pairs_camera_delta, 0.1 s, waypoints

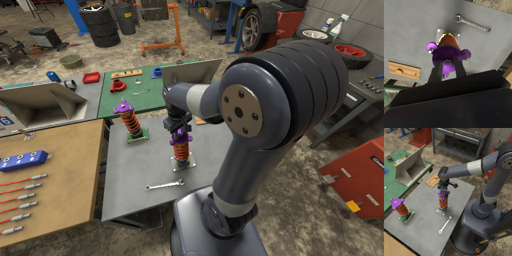R -55 27 631, -1 62 79, -71 55 -44, 29. Base. Head -16 52. Camera 802, 0 -62 -78

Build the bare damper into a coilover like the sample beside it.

position x=+0 y=+0 z=+0 rotation rx=+0.5 ry=-33.0 rz=-42.8 | base forward=+0 left=+0 turn_left=+0.0 | head pan=-0.5 tilt=-0.3
